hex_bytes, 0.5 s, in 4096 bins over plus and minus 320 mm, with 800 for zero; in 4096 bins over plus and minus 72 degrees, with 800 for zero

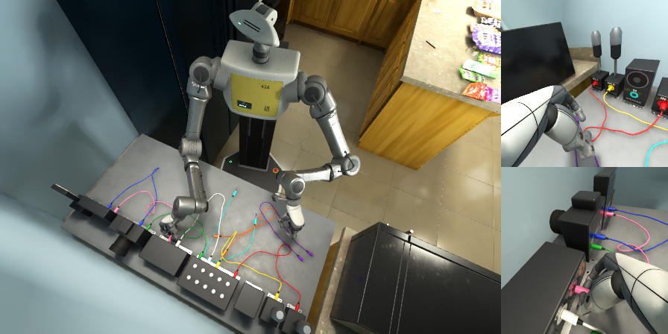R -326 1181 246, 9 81 -58, -88 34 34, 0, tips 19 43 121, 19 65 123, 7 48 68, -11 47 60. L 190 1065 260, -31 93 -21, -55 0 83, 10, tips 17 -32 122, 18 -70 123, 7 -47 80, -11 -43 71. Base. Camera 1229, 3 88 47, 100 -4 0

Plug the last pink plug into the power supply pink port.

833802817800800800FFF81980580C8008008008008008008008008007FE8017FE800800800E82800800800800800800800800800800800800800800800
